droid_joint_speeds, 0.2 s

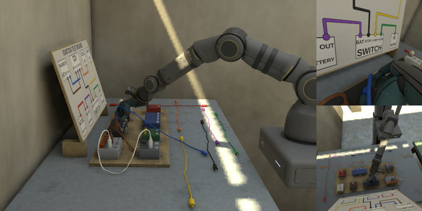R joints 14 58 -16 69 19 8 40, 665 -258 65, 46 20 -87, 43 -90 2, 10, tips 15 23 90, 15 54 92, 6 37 53. Torso joints 521. Base. Camera 500 1036 470, 1 -97 -26, -100 -1 1

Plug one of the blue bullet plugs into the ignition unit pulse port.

[-0.11, 0.16, -0.26, -0.53, -0.26, 0.77, -0.12, 0.88, -0.002, 0.006, 0.000, 0.000, 0.000, 0.000, 0.000, -0.004, 0.022, 0.000, 0.000, 0.000, 0.00]
